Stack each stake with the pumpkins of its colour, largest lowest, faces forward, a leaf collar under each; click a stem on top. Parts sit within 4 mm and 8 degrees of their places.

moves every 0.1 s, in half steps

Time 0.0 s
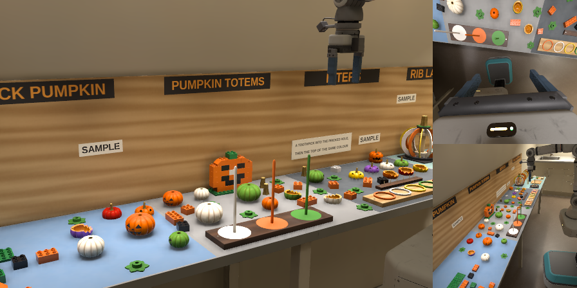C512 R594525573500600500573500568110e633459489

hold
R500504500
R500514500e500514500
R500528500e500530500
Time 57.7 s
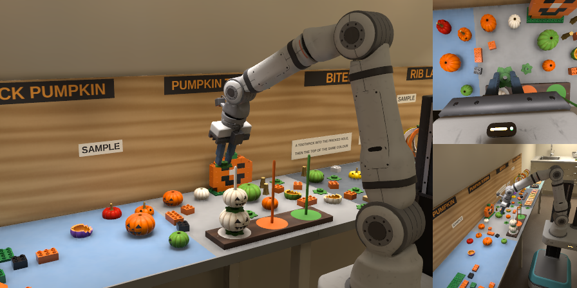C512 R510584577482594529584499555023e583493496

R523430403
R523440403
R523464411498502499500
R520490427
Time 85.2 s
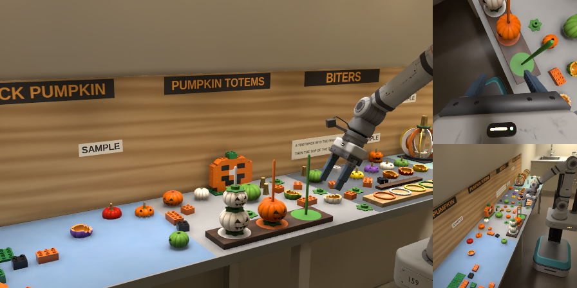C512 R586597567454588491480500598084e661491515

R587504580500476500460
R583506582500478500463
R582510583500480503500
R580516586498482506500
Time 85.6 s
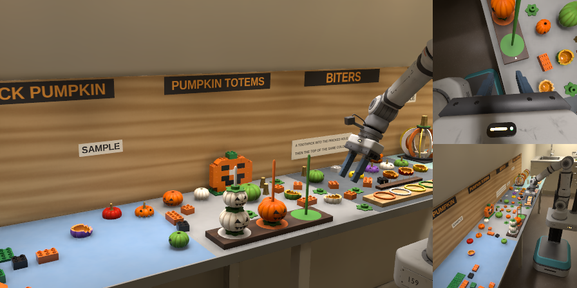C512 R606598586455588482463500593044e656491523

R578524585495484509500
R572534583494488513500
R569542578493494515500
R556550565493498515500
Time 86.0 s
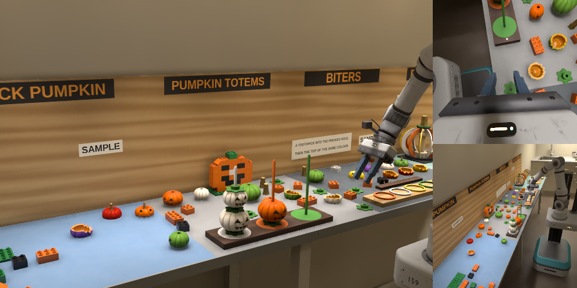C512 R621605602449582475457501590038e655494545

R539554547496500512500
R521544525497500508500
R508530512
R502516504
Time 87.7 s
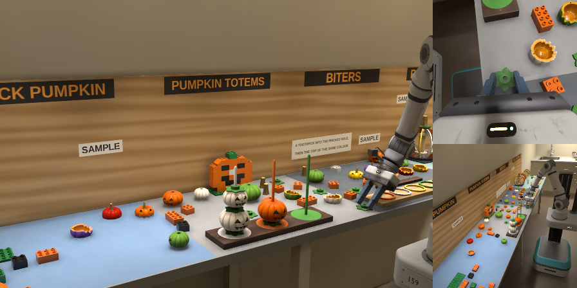C512 R625627607444579473457500590038e657505570

R500500500500498500482
hold
hold
hold
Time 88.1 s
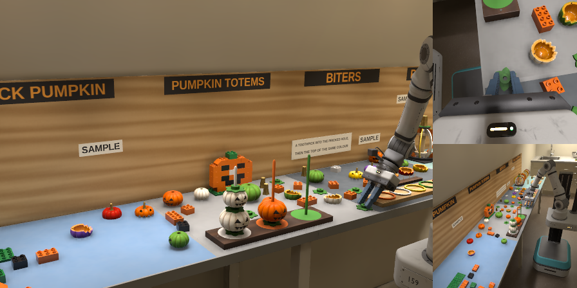C512 R625628607444579473456500590022e657505570

hold
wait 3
R497478498500500500496
R491454495
R474426487500496500500
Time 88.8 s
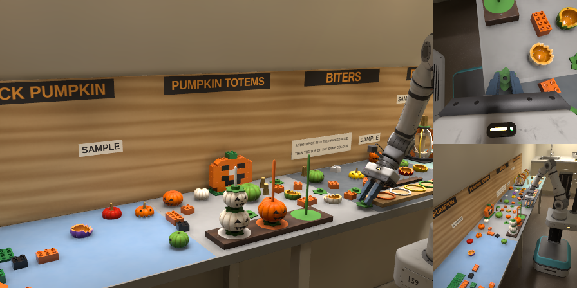C512 R624623607445579473456500590022e657503566

R456410478500494500505
R444402471500492500500
R438404466500490500500
R431410465499490502500
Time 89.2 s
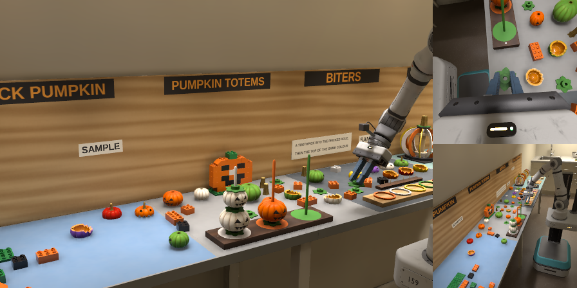C512 R614604601447579470451500587022e654496549

R427412463499490502500
R426414461499488502500
R426416461499488502500
R423420462499488502500
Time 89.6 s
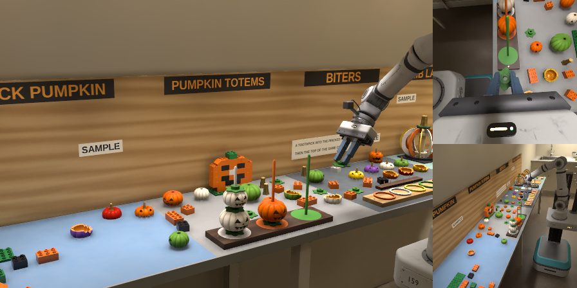C512 R598586593449579466444500583022e652493536

R421422461499490502500
R418430458499490502500
R418440458499490502500
R425464463500492503500
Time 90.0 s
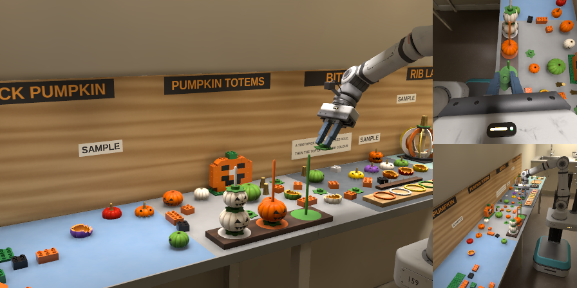C512 R584572585452579462439500579022e651492531

R437490470500494503500
R461512482
R482522493
R496516499500500500500
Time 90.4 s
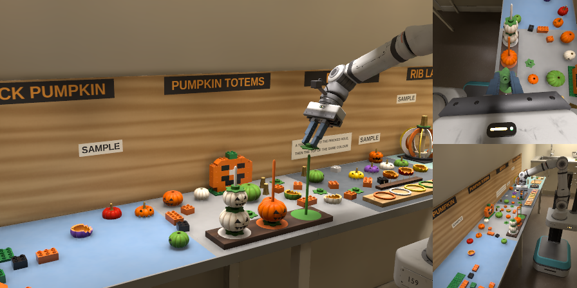C512 R572572580452579461436500577022e649492532

R500506500
hold
hold
R500510500
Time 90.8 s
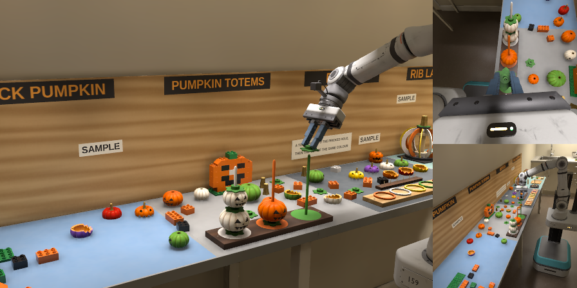C512 R572573580453579461436500577022e649492532

R500520500
R500522500
R502520501
R501526498
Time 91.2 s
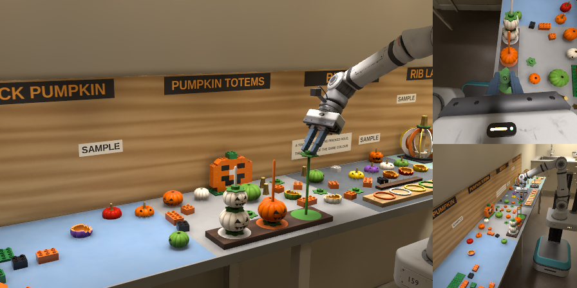C512 R572577580453579461436500577022e648492533

R500536500
R500554500
R500572500
R500582500
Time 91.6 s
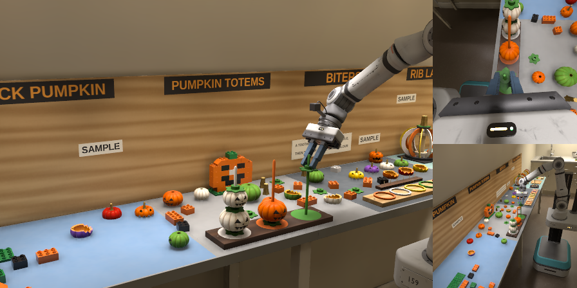C512 R572590580453579460436500576022e645493537

R500584500
R500584500
R500584500
R500584500
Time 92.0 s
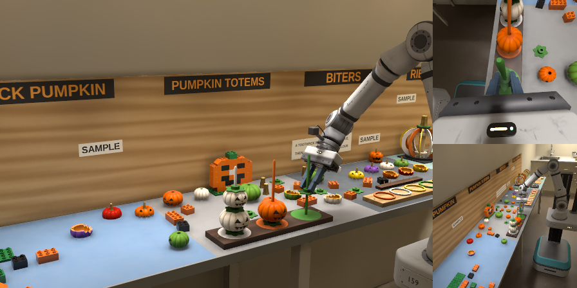C512 R572608580452578460436500576022e639497547

R502582501
R502570501
R500554500
R501534498
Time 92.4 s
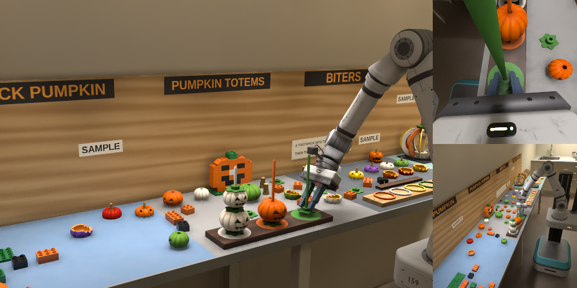C512 R572621580452578460436500577022e633501556

R500520500500500500513
hold
hold
hold
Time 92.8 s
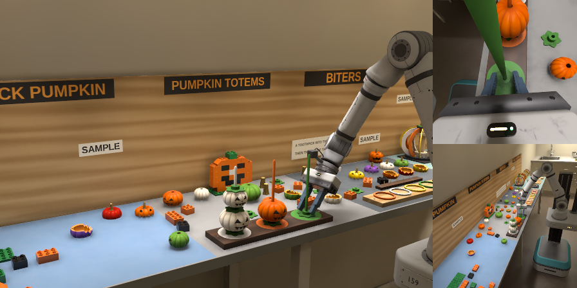C512 R572623580452578460436500577035e631502557

hold
hold
R508486509
R514470524501504498500
R510452552501510498500
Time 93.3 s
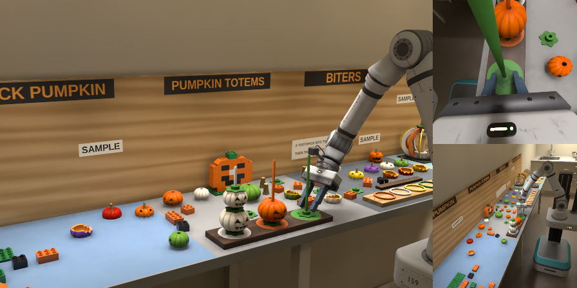C512 R574620582452579461436500577035e633501556

R496444576501518498540
R467446586501526498540
R440454585501534498540
R419462579500540500540
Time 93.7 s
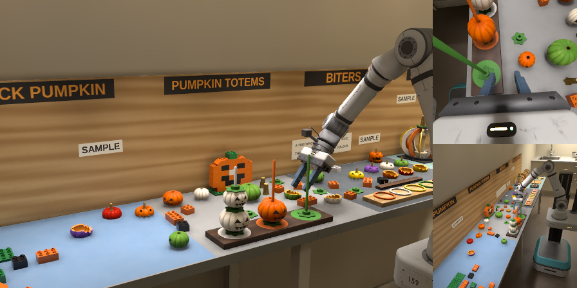C512 R568609599447580471451500587046e635501556

R412468576500542500540
R408476570501542498540
R405486568501540498535
R405502565501540498500
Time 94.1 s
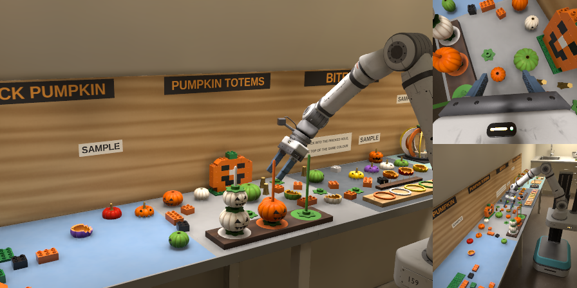C512 R549604614442580487478500598082e628504559

R407516562501536498500
R422532550500528500500
R443542536500520500500
R468540521500512500500
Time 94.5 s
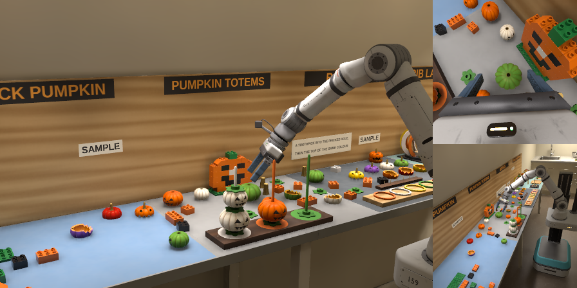C512 R533609625441581499499501600099e618511565

R487528507
R496514502502502501500
R500506500
hold
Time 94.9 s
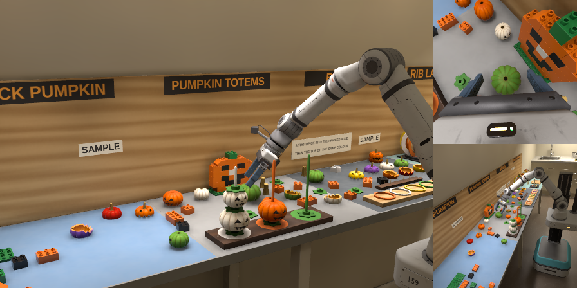C512 R531613626441581501502500600099e616513567

hold
R500516500
R500532500
R500546500
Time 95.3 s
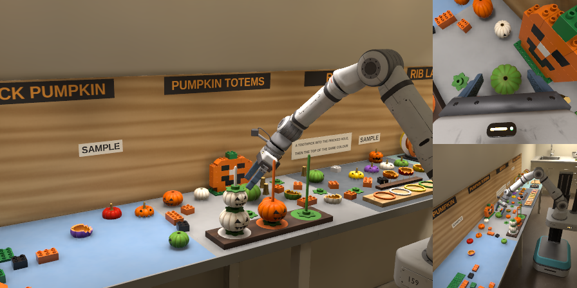C512 R531616626441581501502500600099e615515568

R502546501
R503540500
R500528500
R500514500
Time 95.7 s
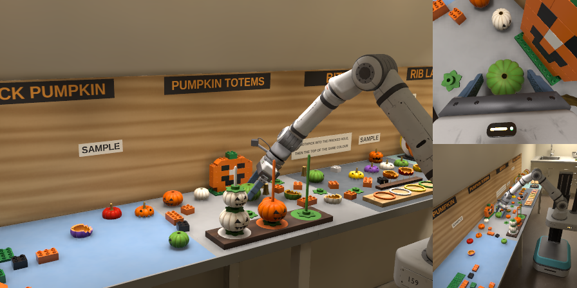C512 R531624626441581501502500600099e613518571

R500504500
hold
hold
R500500500500500500480
hold
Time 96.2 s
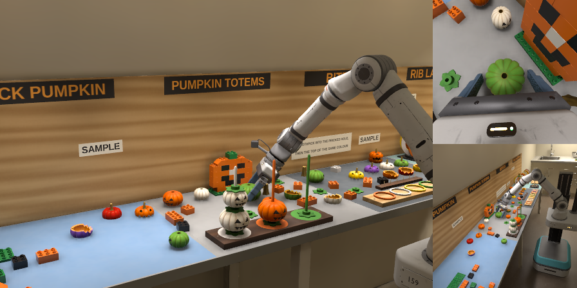C512 R531625626441581501502500600099e613518571

hold
hold
hold
hold
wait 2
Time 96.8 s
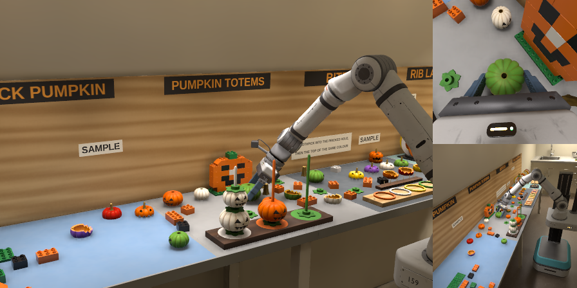C512 R531625626441581501502500600082e613518571

R500478500500504500505
R500452500500510500500
R506418499500526500500
R513398500500542500500
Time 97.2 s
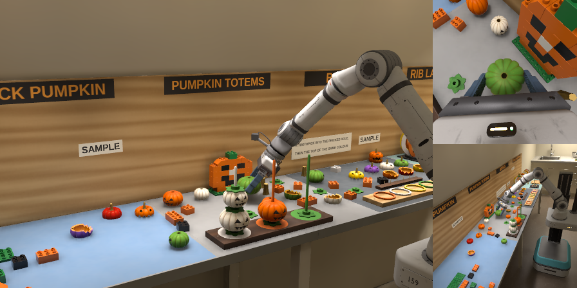C512 R532616626442581506511500599082e616513566

R521392499500550500500
R527400498500552500500
R532414498500550500500
R538422497500548500500
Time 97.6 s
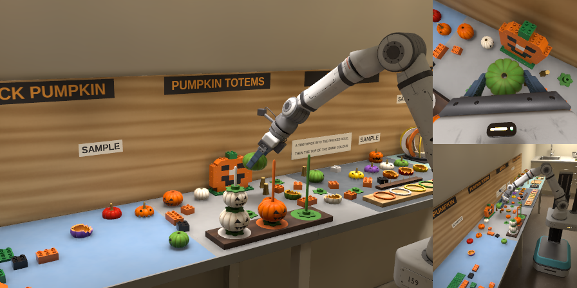C512 R537596626448581527545500589082e625502552

R542430495500546500500
R545434492500544500500
R547438486500546500500
R546442480499550502500
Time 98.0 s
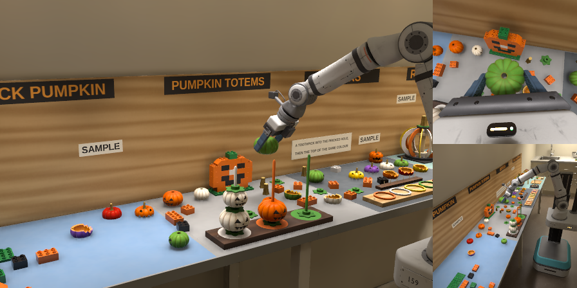C512 R546582624459581542572499570082e633497542

R546444475500554500500
R546448470498558499500
R542452467500560500500
R537456463500562500500
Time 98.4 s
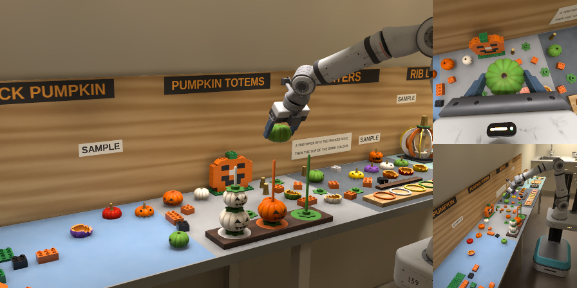C512 R556571618479581555593500536082e639494533

R531462461500562500500
R530464460498562499500
R528468458498562499500
R525472456500562500500
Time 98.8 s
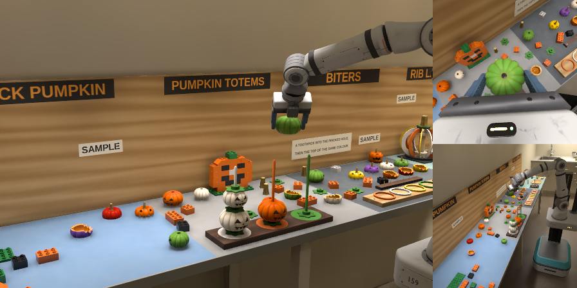C512 R562563610505581559600500492082e638494530

R522476456500562500500
R522478456498560499500
R520482455498560499500
R519484454498562499500
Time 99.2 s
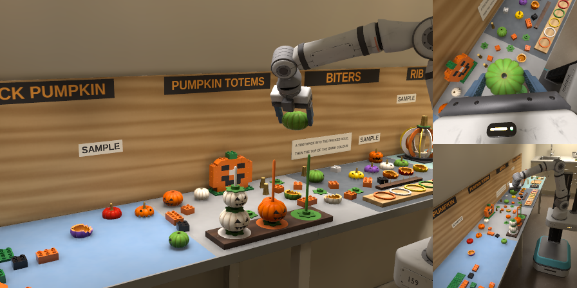C512 R567558601529580552587501451082e633495531

R519488454497562500500
R518494455497562500500
R518500455498562499500
R516508454498562499500
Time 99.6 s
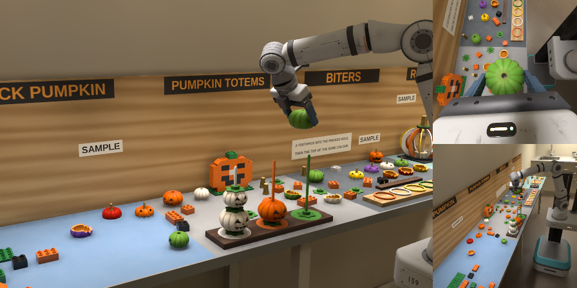C512 R571556591548581535557501418082e627497533

R516522457498560499500
R515534461497558500500
R511548467498552499500
R509554476498544499500
